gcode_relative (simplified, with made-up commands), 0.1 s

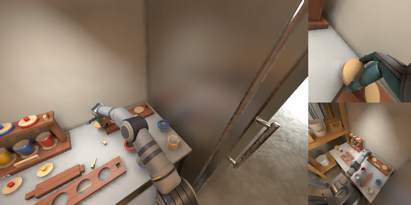R 695 123 75, -2 1 -100, 100 6 -2, 75, tips 13 -3 105, 20 85 106, 5 85 105. Base. Camera 13 112 711, 66 -42 -62, -54 -84 0

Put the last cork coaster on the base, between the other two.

G91 G1 X1.7 Y-21.7 Z2.4 A0.0 B0.6 C-1.5 S60.6
